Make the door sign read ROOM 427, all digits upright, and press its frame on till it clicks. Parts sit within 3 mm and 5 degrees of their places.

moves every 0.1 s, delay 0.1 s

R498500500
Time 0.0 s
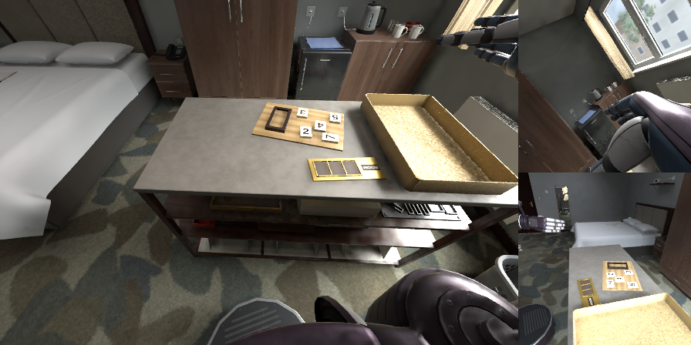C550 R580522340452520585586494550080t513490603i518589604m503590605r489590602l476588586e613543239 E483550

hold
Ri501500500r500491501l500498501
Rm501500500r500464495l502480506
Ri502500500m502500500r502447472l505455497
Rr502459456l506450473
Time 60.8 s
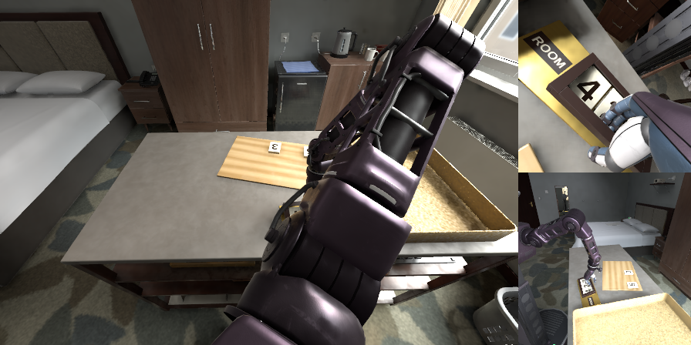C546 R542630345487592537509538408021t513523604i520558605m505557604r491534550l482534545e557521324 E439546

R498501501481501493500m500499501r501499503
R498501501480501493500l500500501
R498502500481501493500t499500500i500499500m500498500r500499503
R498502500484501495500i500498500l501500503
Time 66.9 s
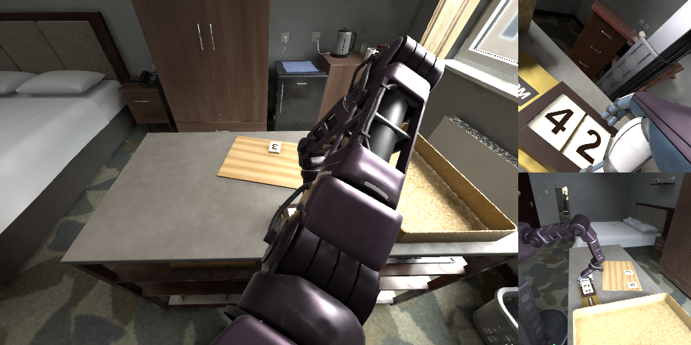C546 R543629334500600500511500401070t512498604i520582604m505580605r492533557l482533551e554528329 E439546

Rt499480487i498519488r497568524l492561524
Rt500490492m499514492r500561499l492565500
Ri500505496l495541485
Rt501499498r501513493l501514489
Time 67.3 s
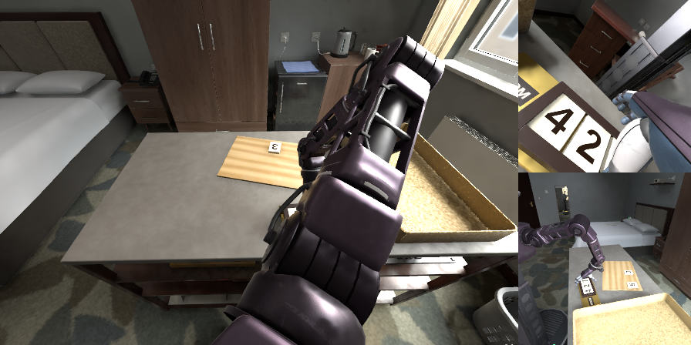C546 R543629334500600500511500401080t512470591i517609591m503608593r489598595l474588584e554528329 E439546

Rt500501500i500496503m500496503r500497503l502500499
R499502500t500508507i500488509m500487509r500488509l503495504
R500505500t500511509m500487509r500487509l501495505
R500508500t500510507i500489508m500489507r500494504l500495504
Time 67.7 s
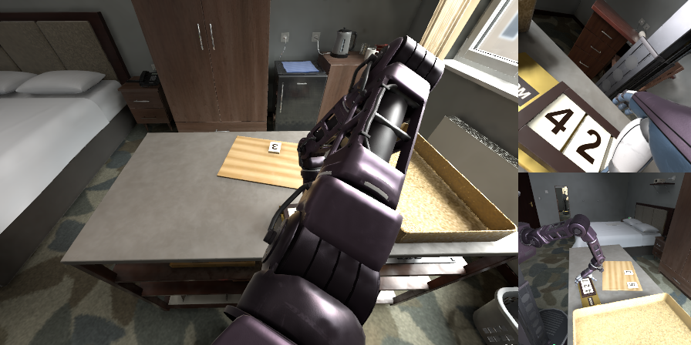C546 R543630334500600500511500401080t513472592i518605594m503605595r489605593l476598578e554528329 E439546

R500509499500501500500t500507503i500496503m500495503r500496503
R499509499t500505502m499500500
R499508499t500506502i500493502m500496501
R499506500t500497499i500498501m500499501
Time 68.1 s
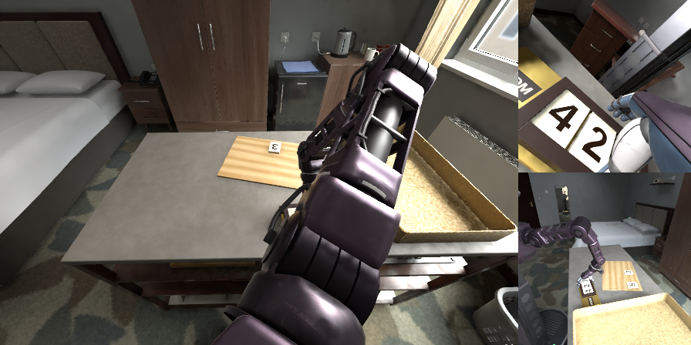C546 R543633334500600500510500400080t513483600i518596600m503596602r490596599l476593582e554531330 E439546

R499504500t500501500m500501500r500499500
Rt500514504i500492503m500496501r500496501l500498502
Rt501531505i500484504m500491502r500500499l501500500
Rt500497499i500502499m500501500r500501499
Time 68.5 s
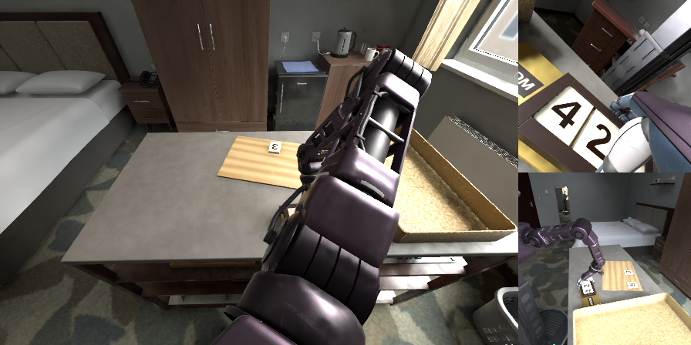C546 R543635334500600500510500400080t512488601i517592602m503594602r490594600l476592583e554532331 E439546

Rt500493498l500501499
Rt500492497i500503499m500504499l499503498
Rt500496498m500491502r500492503l500494504
Rt500499500m500488503r500489503
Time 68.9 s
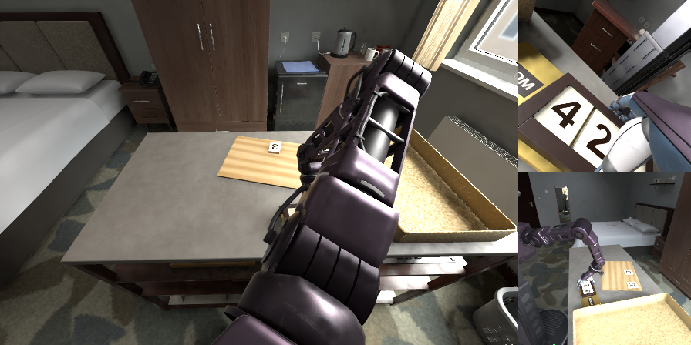C546 R543635334500600500510500400080t512484600i518594601m503595602r490595599l477591583e553532331 E439546

Rr500490502
Rt500505502i500496501m500502499r500499501l500501500
Rt500512503i500493502m500502499
Rt500518504i500491503m500499500
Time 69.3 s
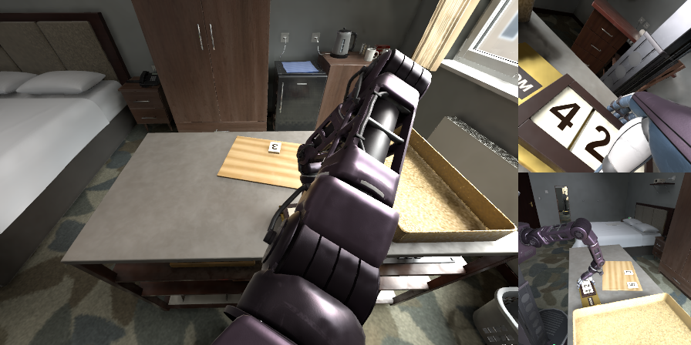C546 R543635334500600500510500400080t513485601i518594601m503589604r489589601l477585587e553532332 E439546

R499500500t500514503m500496501r500495502
Ri500491503m500494501r500497501l499501500
Rm500493501r500496501
R499499499t500513503
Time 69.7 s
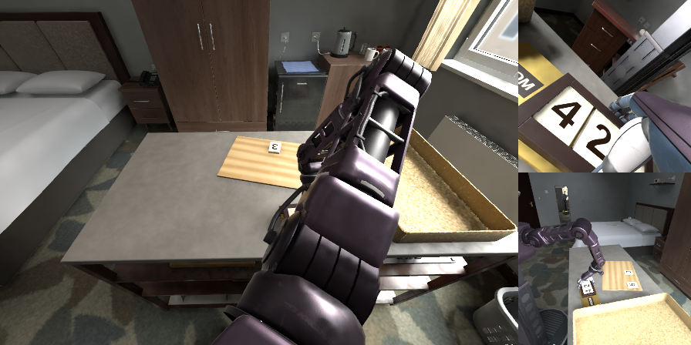C546 R543635334500600500510500400080t513490602i518591602m503591604r489591602l477586587e554532331 E439546

R499498499
R499497500r500494502
R499497500
hold
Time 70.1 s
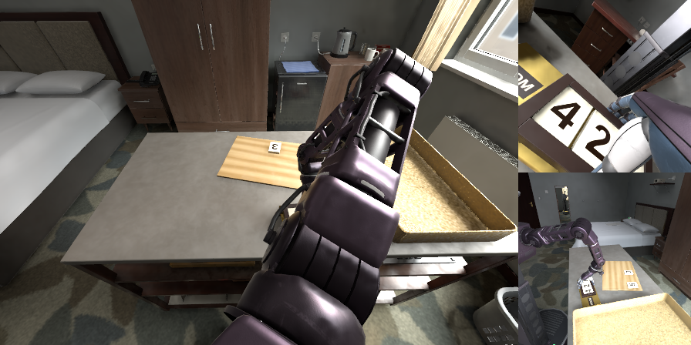C546 R543634334500600500510500400080t513489602i518590603m503590604r489590602l476586587e553532331 E439546

Rr500496501l501499500
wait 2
Rt500509502i500495502m500497501r500497501
Rt500501500i500499500m500499500r500499500
Rt500498499i500501499m500502499r500502499l500502499
Rt500496498i500503498m500504498r500504498l499504498
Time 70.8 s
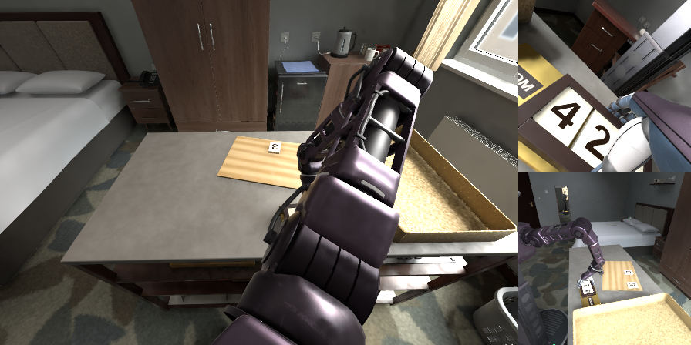C546 R543634334500600500510500401080t513489602i518592602m503591604r489591602l477585587e554532331 E439546

Rt499493497i500508495m500508495r500510494l499509494
Rt501489494i500511493m500510494l500509494
Rt500491495i500507496r500508494l500508494
Rt499495497l500506495
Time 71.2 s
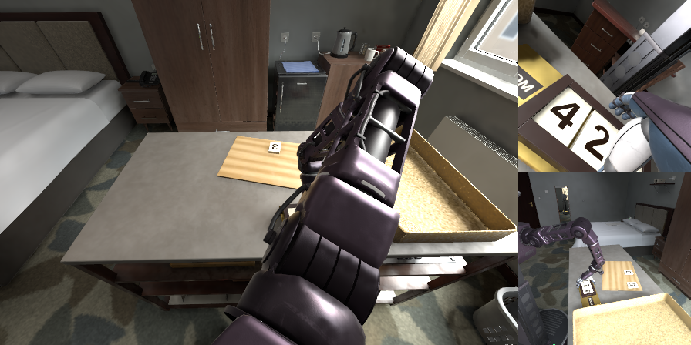C546 R543634334500600500510500400080t513479598i518601596m503601598r489600596l476595580e554532331 E439546

Rt500498498
hold
R499496498
R499486497i500501500
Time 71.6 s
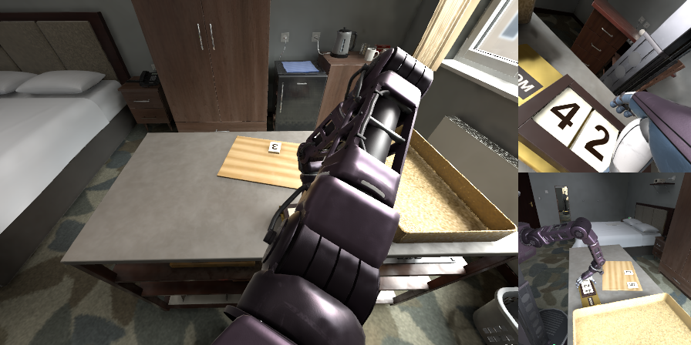C546 R543634334500600500510500400080t513476595i518602596m503603597r489604593l476600576e554532331 E439546

R497473494503500499500
R494462487507500497500
R490457478511500495500
R487457471514500494500
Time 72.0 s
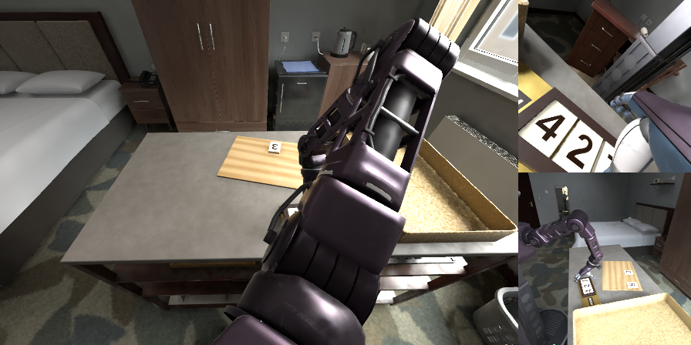C546 R542623331502600506510506401080t513476595i518603596m503603597r489604593l476600576e553523327 E439546

R486463470514500494500
R488473474512500495500
R492483482508500497500
R495492490
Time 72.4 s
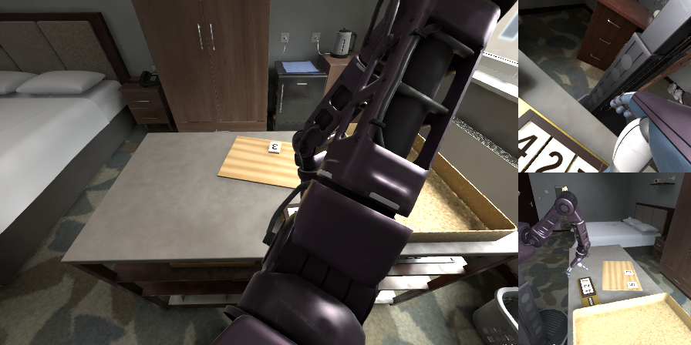C546 R538610321510597524511523403080t513476595i518603596m503603597r489604593l476600576e548504317 E439546

R498497497
hold
hold
hold
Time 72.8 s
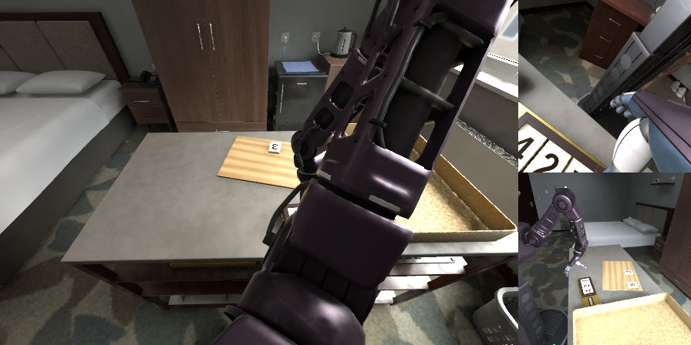C546 R537609320510596526511524404080t513476595i518603596m503603597r489604593l476600576e546501314 E439546

R499500499500500499500
hold
hold
hold
hold
